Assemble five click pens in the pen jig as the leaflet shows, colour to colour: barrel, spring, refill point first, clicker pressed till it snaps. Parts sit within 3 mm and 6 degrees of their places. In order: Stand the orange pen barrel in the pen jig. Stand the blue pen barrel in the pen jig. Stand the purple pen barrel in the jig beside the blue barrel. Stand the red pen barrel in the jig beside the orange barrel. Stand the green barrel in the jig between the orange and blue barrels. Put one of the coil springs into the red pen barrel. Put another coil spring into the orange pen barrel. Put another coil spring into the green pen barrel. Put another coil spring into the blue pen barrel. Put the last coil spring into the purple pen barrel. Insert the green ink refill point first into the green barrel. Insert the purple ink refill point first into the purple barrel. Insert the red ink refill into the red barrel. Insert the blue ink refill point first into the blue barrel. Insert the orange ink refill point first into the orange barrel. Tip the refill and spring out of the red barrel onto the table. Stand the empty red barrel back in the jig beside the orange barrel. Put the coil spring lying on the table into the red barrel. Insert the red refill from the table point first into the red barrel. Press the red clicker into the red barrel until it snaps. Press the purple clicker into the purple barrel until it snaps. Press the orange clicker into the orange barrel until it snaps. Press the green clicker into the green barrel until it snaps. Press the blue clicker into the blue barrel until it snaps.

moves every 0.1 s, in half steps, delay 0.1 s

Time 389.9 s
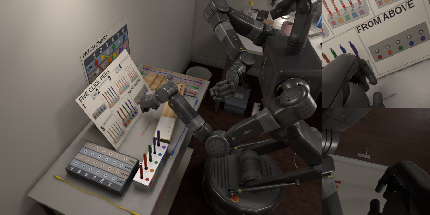C545 R549659428410536476516477404004t517533606i518561608m506543574r490540566l479539560e564616532 L486716469506598521596500473005t517468607i518438608m506457574r490460566l478461560e560700403

hold
hold
L502514500502502500500
L500534500
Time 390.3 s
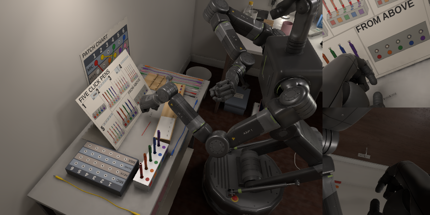C545 R549659429410537476516477404004t517533606i518561608m506543574r490540566l479539560e564616532 L486716469506597522596500472005t517468607i518438608m506457574r490460566l478461560e560700403

L500552500
L500552500500502500500
L502544502
L502530500
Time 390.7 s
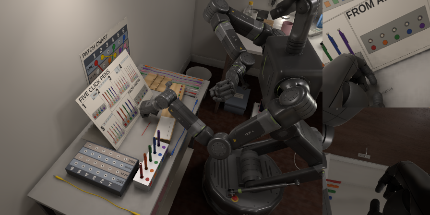C545 R549659428410537476516477404004t517533606i518561608m506543574r490540566l479539560e564616532 L486726469507597522596500471005t517468607i518438608m506457574r490460566l478461560e563703402

L502516500
L502506500
hold
hold
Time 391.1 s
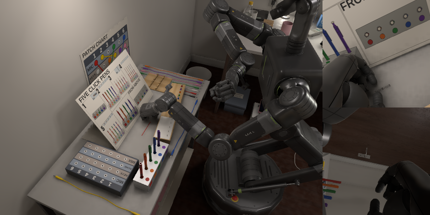C545 R549659428410536476516477404004t517533606i518561608m506543574r490540566l479539560e564616532 L486729469507597522596500471005t517468607i518438608m506457574r490460566l478461560e564705402

L502504502
L502510502498498502500
L504510501
hold
L502504500t500501500
